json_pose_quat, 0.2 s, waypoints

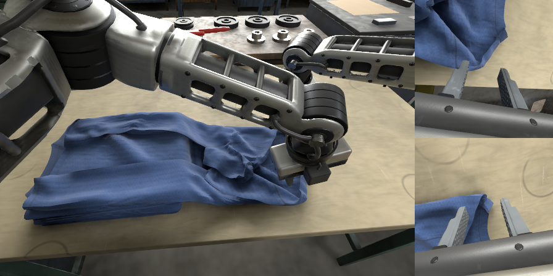R 542 -222 872, 18 -16 -97, 10 -98 18, 50. L 329 -199 894, 13 -30 -94, 11 -94 32, 45. Base. Head 0 49. Camera 118 0 1255, 66 0 -75, 0 -100 0
{"right": {"position": [0.542, -0.222, 0.872], "rotation": [0.086, 0.991, 0.057, 0.088], "gripper": 0.050}, "left": {"position": [0.329, -0.199, 0.894], "rotation": [0.157, 0.984, 0.067, 0.055], "gripper": 0.045}, "base": [0.000, 0.000, 0.000], "head": [0.000, 0.850]}

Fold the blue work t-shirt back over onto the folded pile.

{"left": {"position": [0.327, -0.216, 0.880], "rotation": [0.157, 0.984, 0.067, 0.050]}}
